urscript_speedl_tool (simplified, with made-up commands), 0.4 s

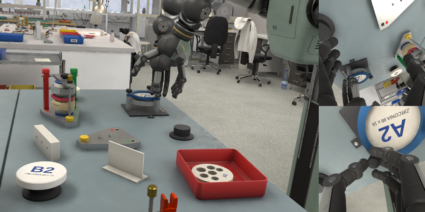R 19 298 1223, -1 100 0, 17 0 99, 15, tips 0 -14 143, 23 5 142, 0 19 147, -23 5 142. L 6 207 992, -39 91 17, -92 -37 -14, 112, tips 0 66 145, 23 -64 147, 0 -64 147, -23 -64 146. Base. Camera 1241, 2 27 96, 100 -8 0

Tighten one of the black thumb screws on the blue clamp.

right: speedl(in_tool([0.001, 0.000, 0.000, -0.01, 0.00, 2.18]), a=5)
right: rq_move(253)
right: set_thumb([0.000, -0.017, 0.010])
right: set_index([0.000, 0.007, 0.003])
right: set_middle([0.000, 0.010, 0.005])
right: set_ring([0.000, 0.008, 0.005])
left: speedl(in_tool([-0.001, 0.001, 0.001, 0.00, 0.00, 0.00]), a=5)
left: rq_move(28)
left: set_thumb([0.000, 0.000, 0.000])
left: set_index([0.000, 0.000, 0.000])
left: set_middle([0.000, 0.000, 0.000])
left: set_ring([0.000, 0.000, 0.000])
set_base([0.000, 0.000, 0.000])
